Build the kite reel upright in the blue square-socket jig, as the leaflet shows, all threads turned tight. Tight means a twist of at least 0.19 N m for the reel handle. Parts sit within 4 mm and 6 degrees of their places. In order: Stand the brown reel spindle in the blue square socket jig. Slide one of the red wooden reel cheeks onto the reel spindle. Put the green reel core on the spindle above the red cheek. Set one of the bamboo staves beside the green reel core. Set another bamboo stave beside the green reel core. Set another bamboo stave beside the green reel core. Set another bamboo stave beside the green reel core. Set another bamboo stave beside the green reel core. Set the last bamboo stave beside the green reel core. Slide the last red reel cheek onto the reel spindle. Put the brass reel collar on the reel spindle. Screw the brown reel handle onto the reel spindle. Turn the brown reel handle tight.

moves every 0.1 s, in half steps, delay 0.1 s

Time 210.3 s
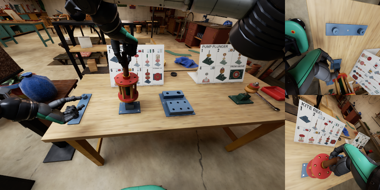C543 R479545345502600500547499588015t508532623i524560624m505564625r490543556l478542551e546503292 L429581322566514574510401510018t515476625i515430626m506457574r490460566l478461559e370530212 E495532

Rm502481491
hold
Rt516532485i497486495
Rt508519493i498490497m499490495
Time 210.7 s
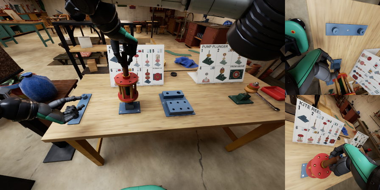C543 R479545345502600500547499588015t512533623i525563625m506563625r490543556l478542551e546503293 L428581322566514574510401510018t515476625i515430626m506457574r490460566l478461559e369530212 E495532

Rt498502499i500497499m499499499
Rt497499499i499499499m499501500
Rt498499500i499500500m499502501
Rt500499500i499501500m499502500
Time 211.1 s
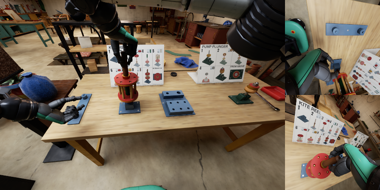C543 R479545345502600500548499588018t510531623i525564625m505564625r490543556l478542551e546503293 L428581322566514574510401510018t515476625i515430626m506457574r490460566l478461559e369530212 E495532

Rt500499500i500502500m499503500
Rt502492500i500508500m500507500r500498502l500499501
Rt504492501i499509500m501506500r500498506l501498505
Ri499505501m502503500r500500505l500499503
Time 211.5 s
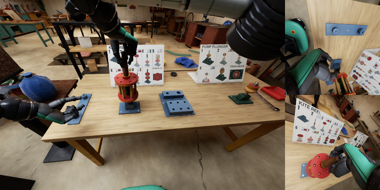C543 R479545345502600500548499588029t511526623i525570625m504570626r490541557l478541552e546503293 L428581322566514574510401510018t515476625i515430626m506457574r490460566l478461559e369530212 E495532

Rt503498501i499500501r500500503l501499505
Ri500498500r500500502l501499504
Rr500500502
Rr500500502l500499502
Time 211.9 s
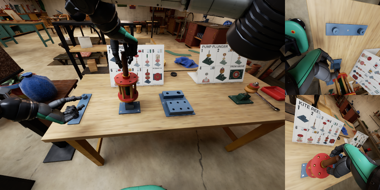C543 R479545345502600500548499588034t514522624i524571625m506571625r490541563l479539558e546503293 L429581322566514574510401510018t515476625i515430626m506457574r490460566l478461559e369530212 E495532

Rr500500502
Rr500500502l500500501
Rr500500502
hold
R500500500r500499501
R502502500
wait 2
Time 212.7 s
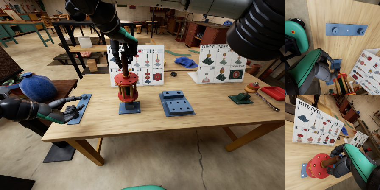C543 R479545345502600500548499588034t514522624i524571625m506571625r490540566l478539559e546503293 L429581322566514574510401510018t515476625i515430626m506457574r490460566l478461559e369530212 E495532

hold
R500482500t501495500i500505500m500505500
R500464500i500506500
R500448500m500504500
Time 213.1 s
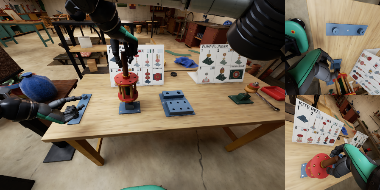C543 R479543345502600500548499588039t515520624i524574625m506574626r490540566l479539559e546503293 L429581322566514574510401510018t515476625i515430626m506457574r490460566l478461559e369530212 E495532

R500442498t500498500e487476487
R504438498500500502500e493474484
R512440497502498504500e509476486
R540462494505494512500e560486493
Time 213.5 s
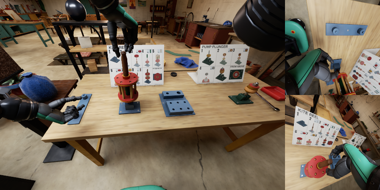C543 R480531345501600500548500588045t515517624i524577625m506576626r490540566l479539559e545497290 L429581322566514574510401510018t515476625i515430626m506457574r490460566l478461559e370530212 E495532

R570486489509492520500
R595504484511488528500
R607510479513486531500
R611510479513486531500e666544457
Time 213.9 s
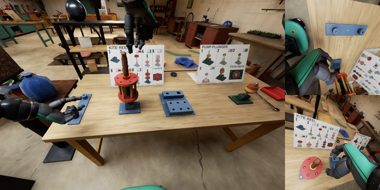C543 R496530343483598506541501591045t515517624i524577625m506576626r490540566l479539559e573500288 L428581322566514574510401510018t515476625i515430626m506457574r490460566l478461559e369530212 E495532

R611512479513486531500e654552441
R607510479513486529500e645562426
R605510481513486529500e627570418
R593512484509488526500e602566417
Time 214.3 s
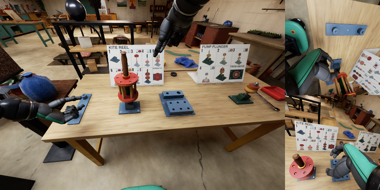C543 R516532340462592512531500595045t515517624i524577625m506576626r490540566l479539559e602512276 L428581322566514574510401510018t515476625i515430626m506457574r490460566l478461559e369530212 E495532

R579508487509490522500
R556506490507492516500
R538504494505494512500
R520502497
